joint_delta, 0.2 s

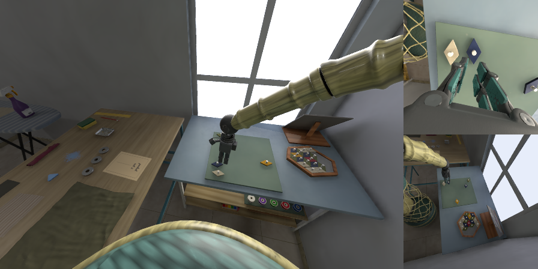R joints 125 1 46 109 122 44 -17, 595 137 81, 0 0 -100, 99 13 0, 23. Torso joints 614. Camera 125 38 670, 67 33 -67, 45 -89 0

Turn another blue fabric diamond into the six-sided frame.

R489485503492491493503500
